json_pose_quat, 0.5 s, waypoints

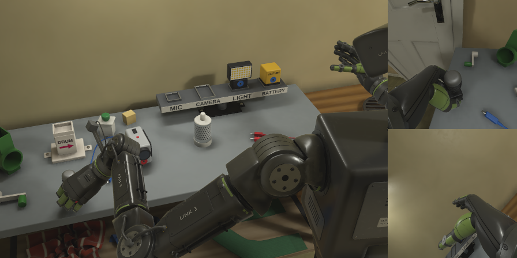R 539 -75 290, 41 90 17, 90 -43 11, 96, tips 15 -12 123, 21 106 124, 4 106 125, -13 107 122, -28 104 102. L 315 681 37, 39 33 -86, 64 -77 0, 35, tips 15 -19 124, 21 -69 125, 4 -69 126, -12 -65 122, -27 -64 109. Base. Camera -579 430 926, 79 -7 -61, -9 -100 0
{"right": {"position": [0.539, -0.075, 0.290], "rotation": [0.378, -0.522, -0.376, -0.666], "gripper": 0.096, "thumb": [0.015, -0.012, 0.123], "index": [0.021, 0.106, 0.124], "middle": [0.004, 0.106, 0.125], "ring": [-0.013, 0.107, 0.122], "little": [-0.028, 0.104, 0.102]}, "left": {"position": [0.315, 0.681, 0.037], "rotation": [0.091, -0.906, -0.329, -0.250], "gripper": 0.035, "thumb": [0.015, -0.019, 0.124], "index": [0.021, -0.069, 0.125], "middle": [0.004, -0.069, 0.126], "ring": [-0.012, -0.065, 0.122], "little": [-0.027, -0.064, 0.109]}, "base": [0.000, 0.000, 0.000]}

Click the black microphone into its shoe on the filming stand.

{"left": {"position": [0.337, 0.668, 0.074], "rotation": [0.087, -0.910, -0.318, -0.250], "gripper": 0.016, "thumb": [0.017, -0.052, 0.115], "index": [0.020, -0.051, 0.121], "middle": [0.004, -0.061, 0.122], "ring": [-0.013, -0.059, 0.120], "little": [-0.028, -0.065, 0.109]}}
